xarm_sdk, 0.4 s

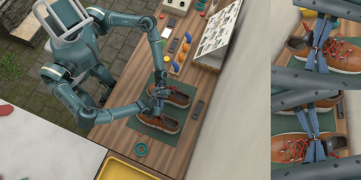R 582 -81 116, 37 33 -87, 90 9 42, 3. L 583 -46 106, 35 -75 -56, -90 -10 -42, 8. Base. Camera 676 -530 1392, -20 38 -90, 90 43 -2
right.set_servo_cartesian([582.5, -81.1, 116.1, 154.4, -15.5, 103.2])
right.set_gripper_position(27)
left.set_servo_cartesian([583.1, -45.9, 106.0, -143.2, -45.5, -111.7])
left.set_gripper_position(60)
base.move(0.0, 0.0, 0.0)

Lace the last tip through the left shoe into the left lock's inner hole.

right.set_servo_cartesian([582.4, -81.3, 116.0, 154.4, -15.5, 103.2])
right.set_gripper_position(1)
left.set_servo_cartesian([582.8, -45.9, 105.9, -143.8, -45.2, -111.3])
left.set_gripper_position(0)
base.move(-0.3, 0.1, 0.0)
